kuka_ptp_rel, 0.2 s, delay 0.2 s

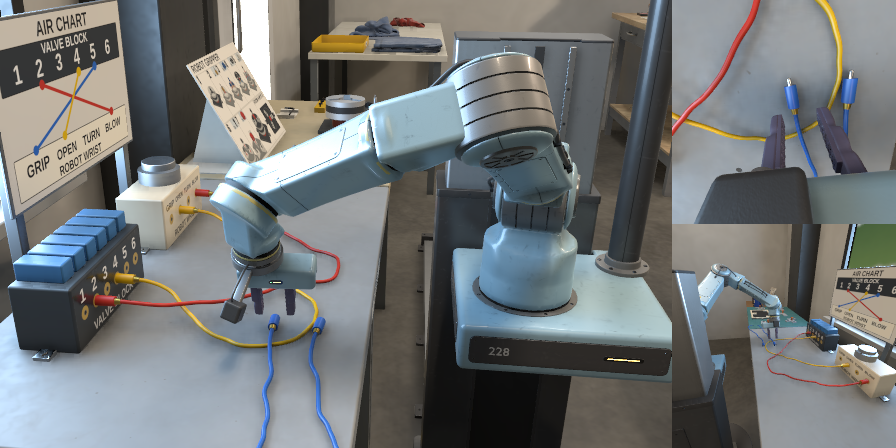R joints 12 59 -71 114 29 64 55, 249 -393 48, -32 -3 -95, -8 100 0, 33. Torso joints 480. Camera 1095 -186 524, -92 -11 -38, -12 99 0

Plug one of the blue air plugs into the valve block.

PTP_REL {A1 0.54, A2 0.67, A3 1.07, A4 0.88, A5 1.97, A6 -1.70, A7 -0.59}
GRIP(27.2)
